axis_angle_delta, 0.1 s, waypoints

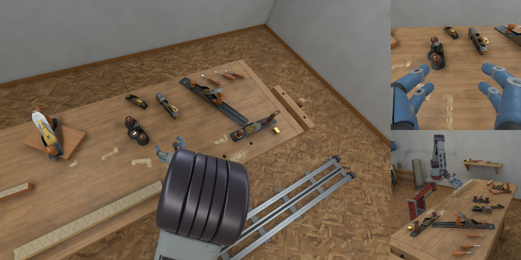R 625 -325 190, 81 -15 -56, -18 -98 0, 86, tips 18 -51 147, 18 51 147, -18 49 147, -18 -49 147. Base. Camera 351 -156 948, 31 -37 -87, -61 -78 11

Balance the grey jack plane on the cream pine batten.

position: -5.9 -5.9 -0.7; rotation: 0.57 0.82 0.07 1.4; gripper: 8.6; thumb: 0.0 0.0 0.0; index: 0.0 0.0 0.0; middle: 0.0 0.0 0.0; ring: 0.0 0.0 0.0
base: 0.0 0.0 0.0
